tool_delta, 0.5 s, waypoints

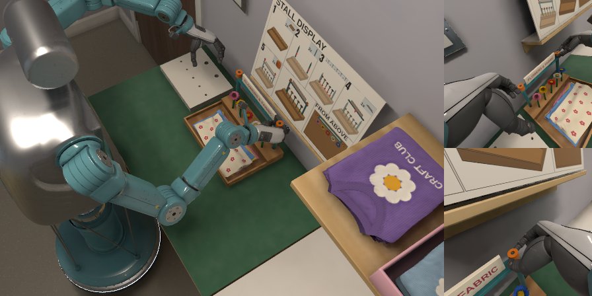R 207 1203 799, 36 59 72, 90 0 -44, 12, tips 15 27 124, 15 64 125, 7 45 63. L -33 1143 1019, 7 94 -32, -98 0 -22, 70, tips 15 -5 125, 22 -90 126, 4 -90 125. Base. Camera 1399, 1 86 51, 100 -2 0

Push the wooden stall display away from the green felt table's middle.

R497498461500500500503t500499500i500503500m500499506 L475541499499501501526t501517498i500485499m500483500 B500500500
